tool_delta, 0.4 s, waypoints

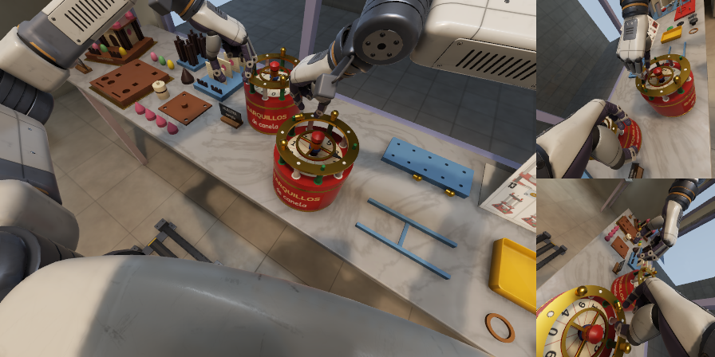R 90 301 377, 18 97 15, -75 3 66, 14, tips 15 26 124, 15 68 125, 7 43 73, -10 41 65, -22 40 58. L -80 278 466, 0 100 0, -98 0 -17, 37, tips 15 -21 124, 24 -73 126, 6 -73 125, -10 -40 66, -21 -39 59. Camera 550, 0 84 54, 100 0 0

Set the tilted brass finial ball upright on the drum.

R463500503495549565499t500500500i500499500m500500500r500500500l500499501 L500500500t500500500i500500500m500500500r500500500l500500500
